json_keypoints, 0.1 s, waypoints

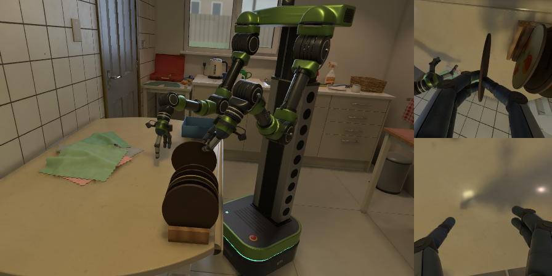R 645 -66 837, 0 0 -100, -70 -71 0, 101, tips 0 -59 146, 12 58 146, -12 59 147. L 631 283 990, 29 -51 -81, 60 75 -26, 0, tips 0 5 144, 12 -10 146, -12 -10 146. Base. Camera 1073 967 1342, -51 -78 -36, -85 52 6
{"right": {"points": [645.2, -65.5, 957.1, 687.8, -22.7, 837.2, 603.0, -108.3, 837.1], "thumb": [0.0, -59.2, 145.5], "index": [11.5, 58.3, 146.4], "middle": [-11.5, 58.6, 146.8]}, "left": {"points": [595.4, 344.8, 1087.0, 636.8, 291.0, 987.6, 624.7, 275.9, 992.7], "thumb": [0.0, 5.1, 144.3], "index": [11.5, -9.7, 146.3], "middle": [-11.5, -9.5, 146.5]}, "base": [0.0, 0.0, 0.000]}

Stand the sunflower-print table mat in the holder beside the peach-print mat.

{"right": {"points": [644.3, -65.4, 956.4, 687.1, -23.1, 836.5, 603.0, -108.6, 836.3], "thumb": [0.0, -59.8, 145.9], "index": [11.5, 58.5, 146.3], "middle": [-11.5, 58.8, 146.6]}, "left": {"points": [625.8, 374.1, 1104.3, 662.7, 338.4, 995.4, 650.4, 323.0, 998.1], "thumb": [0.0, -21.0, 128.2], "index": [11.5, 14.8, 133.1], "middle": [-11.5, 16.4, 131.5]}, "base": [0.3, 0.0, 0.000]}
